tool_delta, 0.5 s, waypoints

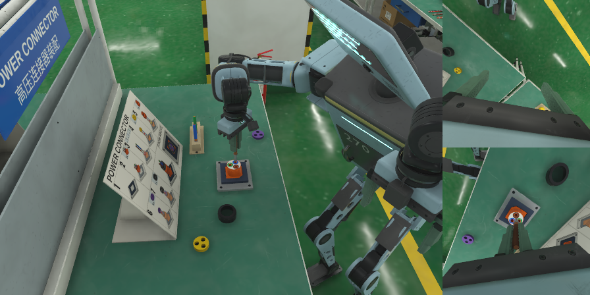R 20 750 854, 0 100 0, -65 0 -76, 11. L 289 524 384, 0 100 0, 54 0 -84, 110. Base. Camera 898, -2 66 75, 100 3 0

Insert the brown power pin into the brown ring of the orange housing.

R501500532500502500489 L500500500 B500500500
